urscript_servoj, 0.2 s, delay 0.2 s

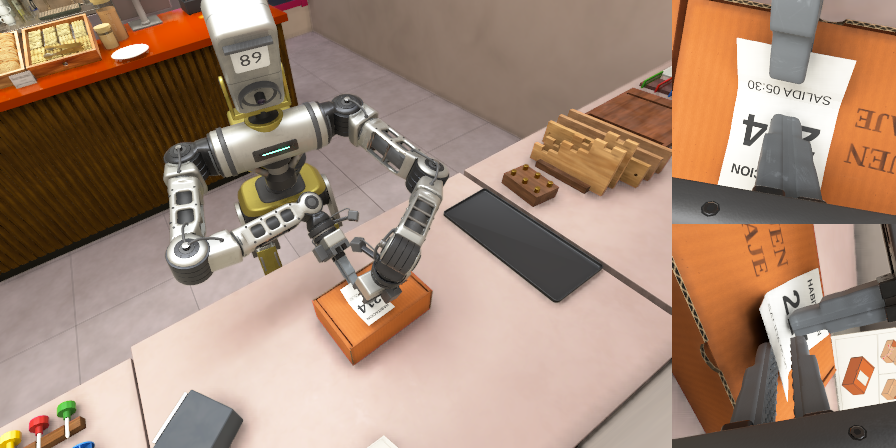R joints 83 10 -100 118 -156 91 8, 435 61 109, 80 19 -57, 56 13 82, 12. L joints 76 21 -67 71 -88 102 -119, 487 78 98, -26 -24 -94, -22 96 -18, 0. Torso joints 330. Base. Camera 917 -79 829, -67 17 -72, 36 93 -12
servoj([1.4489, 0.1759, -1.7372, 2.0548, -2.7162, 1.5873, 0.1441]) # right
rq_move(227) # right
servoj([1.3204, 0.3724, -1.1715, 1.2338, -1.5295, 1.7798, -2.0851]) # left
rq_move(255) # left
set_torso([0.330])
set_base([0.000, 0.000, 0.0000])

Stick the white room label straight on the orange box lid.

servoj([1.5578, 0.1584, -1.7651, 2.1702, -2.6230, 1.6579, 0.2548]) # right
rq_move(206) # right
servoj([1.3130, 0.3709, -1.1773, 1.2283, -1.5367, 1.7731, -2.0899]) # left
set_base([0.000, 0.000, -0.0001])
